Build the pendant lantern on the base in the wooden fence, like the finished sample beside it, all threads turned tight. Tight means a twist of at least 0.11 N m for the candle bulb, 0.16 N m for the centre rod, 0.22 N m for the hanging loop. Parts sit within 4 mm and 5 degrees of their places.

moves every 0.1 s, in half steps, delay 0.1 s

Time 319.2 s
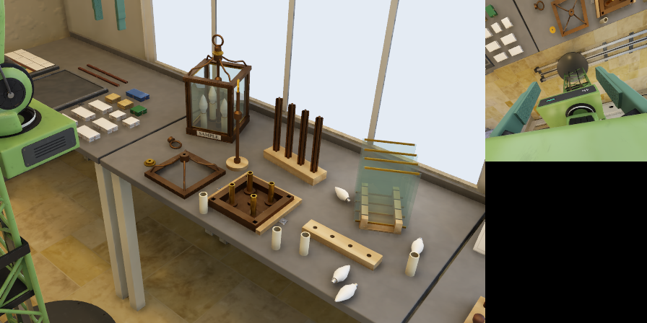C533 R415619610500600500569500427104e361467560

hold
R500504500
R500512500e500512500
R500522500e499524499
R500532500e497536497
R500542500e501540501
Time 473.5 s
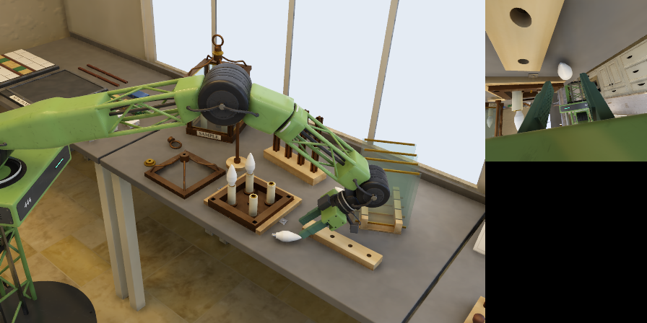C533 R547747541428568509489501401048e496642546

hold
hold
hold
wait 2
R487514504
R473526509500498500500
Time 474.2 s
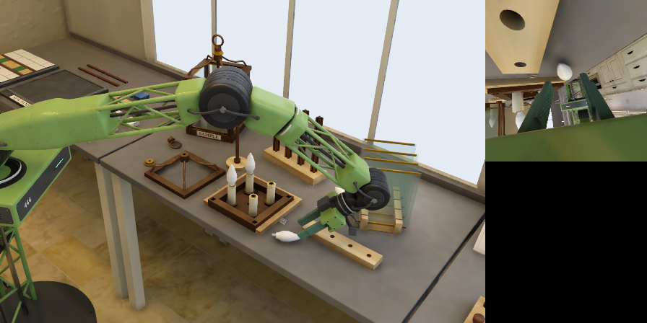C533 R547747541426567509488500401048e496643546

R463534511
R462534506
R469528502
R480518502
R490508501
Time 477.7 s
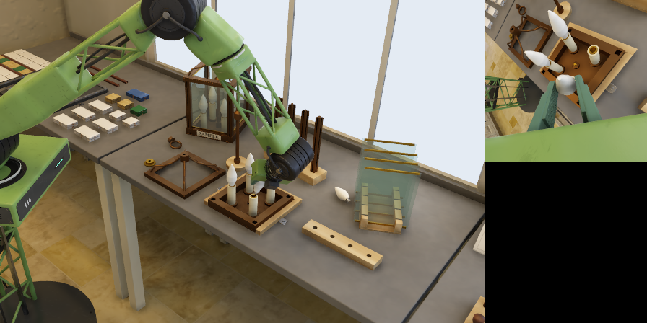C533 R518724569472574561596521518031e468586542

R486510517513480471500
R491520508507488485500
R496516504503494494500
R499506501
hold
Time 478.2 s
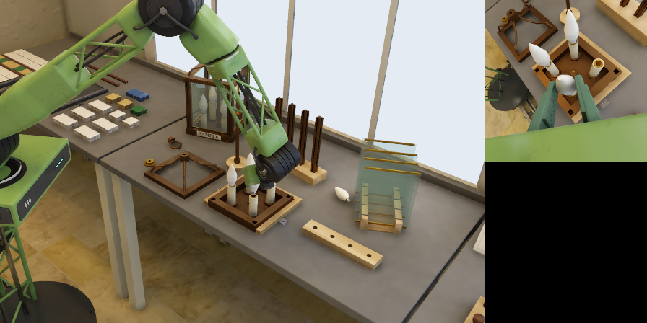C533 R515727572478574564595500532031e466584542

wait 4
R500502500
R497506500
R497510500
R497512500
R500512500
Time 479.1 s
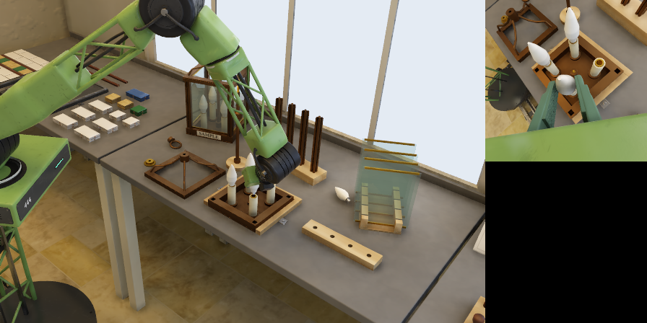C533 R515728573478574564595500532031e467584542

R500512500
R500510500
hold
R500500500
hold
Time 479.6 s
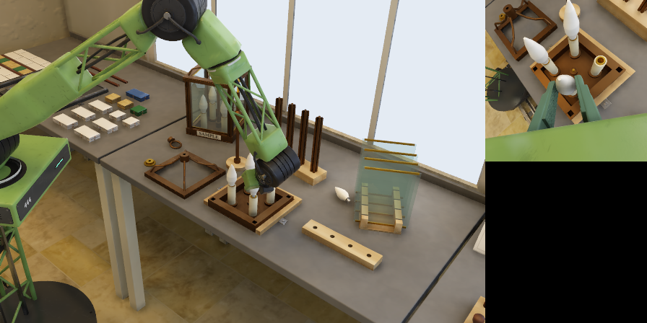C533 R515730573478573564595500532031e468586542

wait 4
R500500500500500500513
hold
hold
hold
R500500500500498497500
R501502499493492490500
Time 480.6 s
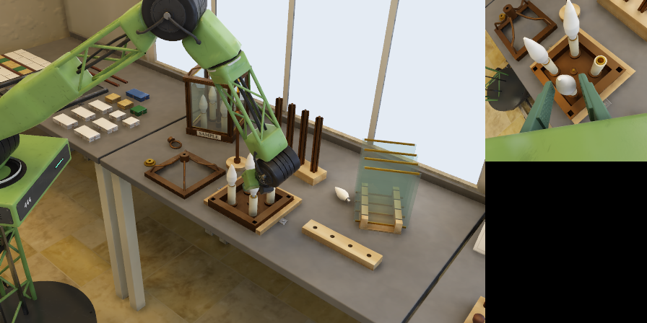C533 R515730573478573564595500532044e468586542

R501502499483484480500
R501504499469472468500
R503504494460462461500
R503502492454454461500
R504502490454452464500
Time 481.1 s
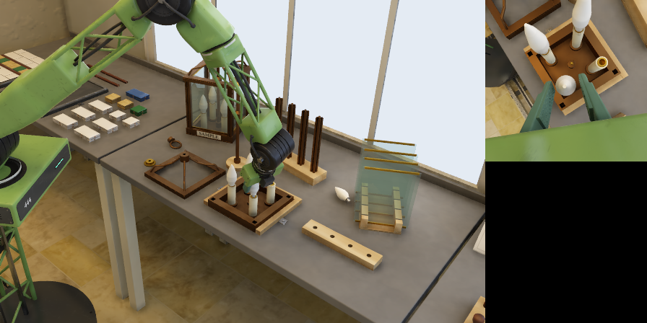C533 R515731572485588544585489551044e463578550

R504502493455454471500
R503500494459460478500
R503498494468468484500
R503498494476478490482
R503498497487488496500
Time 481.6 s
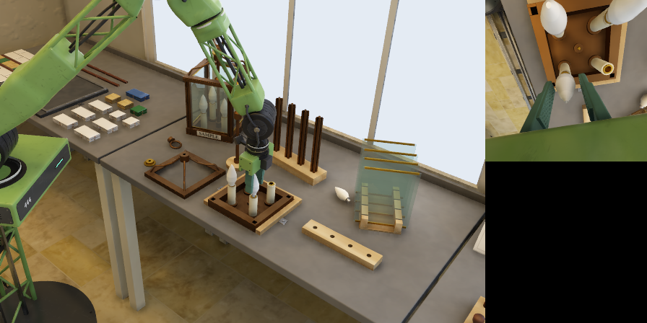C533 R516732570498600506556496583044e457570565

R500500500496496499500
hold
R500500500
hold
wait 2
R500500500500534500500
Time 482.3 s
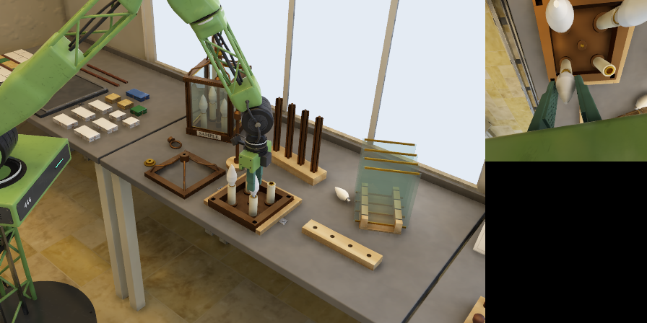C533 R516731569500600500552500586030e456569568

R500500500500568500500
R500500500500582500500
R499500501500582500500
R500502503500582500500
R500502503500580500500
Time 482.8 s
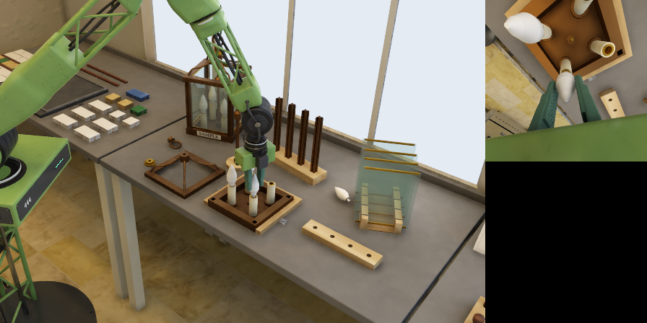C533 R516731569500600500589500546030e456569568

R500502503500580500500
R500502503500582500500
R500502503501582499500
R501502504503582500500
R503502503503582500500
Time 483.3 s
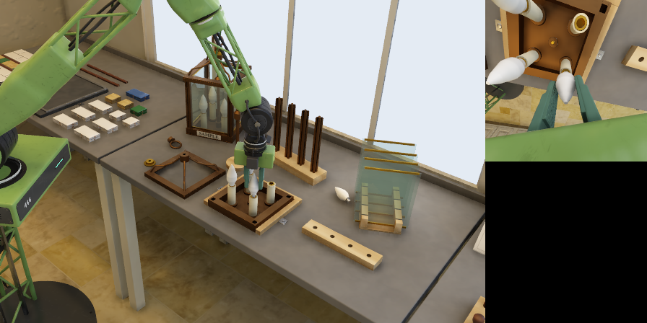C533 R516731569500600500596500472030e456569568

R503502503501582499500
R503502503501582499500
R503502503501582499500
R503502503501582499500
R504502501501582499500
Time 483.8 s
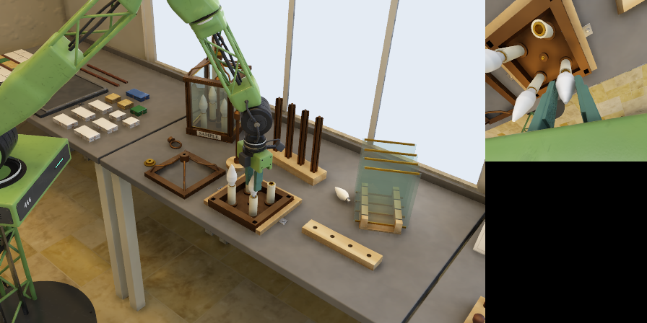C533 R516732569500600500550500414030e456569568

R504502501501580499500
R504502501501580499500
R504502501501582499500
R504502501501582499500
R504502499501582499500
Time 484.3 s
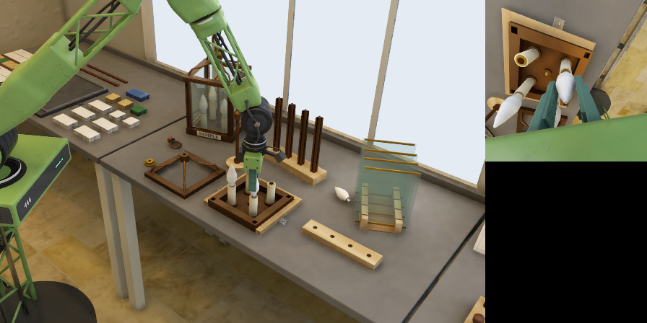C533 R516732570500600500477500403030e456569568

R504502499501582499500
R504502499501582499500
R504502499501582499500
R503502497501582499500
R503502497501582499500
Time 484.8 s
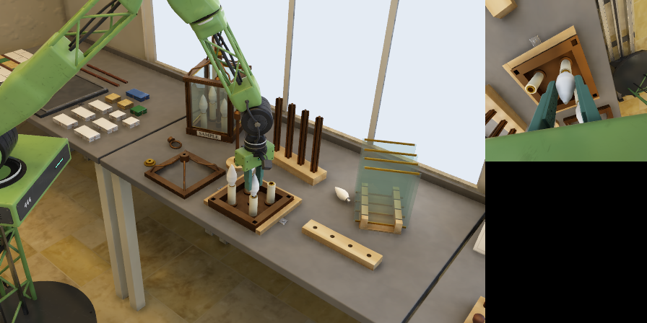C533 R516732570499600500416500445030e456570568

R503502497499582499500
R501502496499582499500
R501502496499582499500
R501500496500582500500
R500500497500580500500
